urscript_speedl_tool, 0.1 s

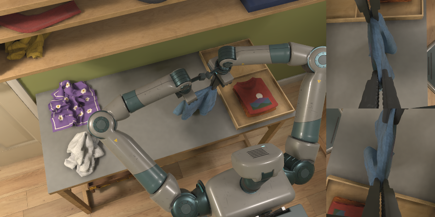R 233 1146 765, -6 99 11, -48 -13 87, 5. L 115 1148 700, 21 94 25, 48 13 -87, 7. Base. Camera 2191, -1 87 49, 100 1 0

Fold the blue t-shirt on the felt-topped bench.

speedl(in_tool([-0.020, -0.022, -0.027, -0.04, 0.00, 0.04]), a=5) # right
rq_move(247) # right
speedl(in_tool([0.026, 0.013, -0.021, 0.04, -0.02, 0.05]), a=5) # left
rq_move(255) # left
set_base([0.000, 0.000, 0.00])
